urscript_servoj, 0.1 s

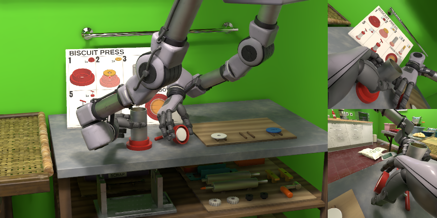R joints 15 9 48 -127 94 93, 347 -139 797, -50 16 -85, 16 98 9, 80, tips 15 -1 124, 25 94 125, 5 95 125, -11 40 66, -27 38 59. L joints 22 -4 41 88 -70 -32, 452 -39 843, -37 -91 -17, -93 37 0, 47, tips 15 -14 125, 23 -75 126, 5 -76 125, -12 -43 56, -28 -40 51. Torso joints 570. Base. Camera -571 1296 1349, 55 -79 -27, -83 -56 -1
servoj([0.2585, 0.1648, 0.8428, -2.2220, 1.6414, 1.6209]) # right
rq_move(42) # right
set_thumb([0.015, -0.001, 0.124]) # right
set_index([0.025, 0.094, 0.125]) # right
set_middle([0.005, 0.095, 0.125]) # right
set_ring([-0.011, 0.040, 0.066]) # right
set_little([-0.027, 0.038, 0.059]) # right
servoj([0.3842, -0.0716, 0.7073, 1.5273, -1.2160, -0.5643]) # left
rq_move(131) # left
set_thumb([0.015, -0.014, 0.125]) # left
set_index([0.023, -0.075, 0.126]) # left
set_middle([0.005, -0.076, 0.125]) # left
set_ring([-0.012, -0.043, 0.056]) # left
set_little([-0.028, -0.040, 0.051]) # left
set_torso([0.570])
set_base([0.000, 0.000, 0.0000])

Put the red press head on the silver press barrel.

servoj([0.3614, 0.1508, 0.6551, -2.2674, 1.6735, 1.6625]) # right
rq_move(43) # right
set_index([0.025, 0.095, 0.125]) # right
servoj([0.3838, -0.0715, 0.7080, 1.5267, -1.2166, -0.5621]) # left
rq_move(169) # left
set_thumb([0.021, -0.061, 0.108]) # left
set_index([0.021, -0.049, 0.119]) # left
set_middle([0.005, -0.050, 0.116]) # left
set_little([-0.027, -0.040, 0.051]) # left
